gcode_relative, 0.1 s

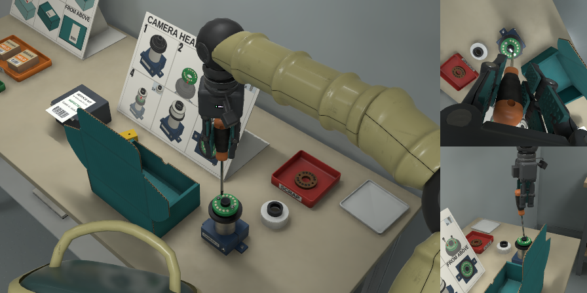R 598 211 1082, 0 0 -100, -46 89 0, 31. Camera -58 -207 1832, 60 39 -70, 54 -84 1

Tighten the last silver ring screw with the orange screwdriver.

G91 G1 X-1.1 Y-4.7 Z0.3 A-0.1 B0.0 C12.2 S22.5
